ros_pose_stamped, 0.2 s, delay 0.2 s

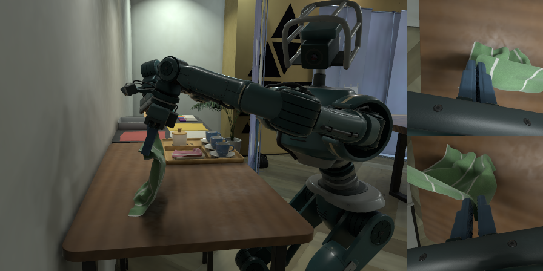R 567 -72 988, 7 42 -91, 25 -89 -39, 9. L 603 121 982, 33 -8 -94, -25 -97 0, 2. Base. Camera 678 895 1185, -27 -94 -21, -96 27 2
right_pose: {position: {x: 0.5671, y: -0.0722, z: 0.9881}, orientation: {x: -0.970, y: -0.115, z: -0.062, w: 0.208}}
right_gripper: {position: 0.0087}
left_pose: {position: {x: 0.6027, y: 0.1215, z: 0.9825}, orientation: {x: 0.977, y: -0.124, z: 0.170, w: 0.020}}
left_gripper: {position: 0.0021}
base: {forward: 0.0000, left: 0.0000, turn_left: 0.000}

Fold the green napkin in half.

right_pose: {position: {x: 0.5490, y: -0.0733, z: 1.0273}, orientation: {x: -0.970, y: -0.131, z: -0.055, w: 0.197}}
right_gripper: {position: 0.0048}
left_pose: {position: {x: 0.5802, y: 0.1184, z: 1.0215}, orientation: {x: 0.980, y: -0.121, z: 0.160, w: 0.021}}
left_gripper: {position: 0.0000}
base: {forward: -0.0002, left: -0.0001, turn_left: 0.000}
